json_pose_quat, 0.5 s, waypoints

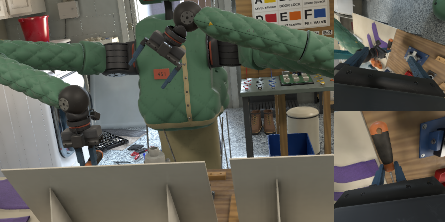R 670 -208 95, -1 4 -100, 5 100 4, 26. L 552 -15 339, 0 -66 -75, 1 75 -66, 110. Camera 1869 260 584, -95 -17 -27, -14 98 -12
{"right": {"position": [0.670, -0.208, 0.095], "rotation": [0.004, -0.023, -1.000, -0.021], "gripper": 0.026}, "left": {"position": [0.552, -0.015, 0.339], "rotation": [0.003, 0.002, 0.935, -0.356], "gripper": 0.110}}

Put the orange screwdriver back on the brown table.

{"right": {"position": [0.675, -0.212, 0.024], "rotation": [0.001, 0.015, -1.000, 0.000], "gripper": 0.011}, "left": {"position": [0.552, -0.016, 0.339]}}
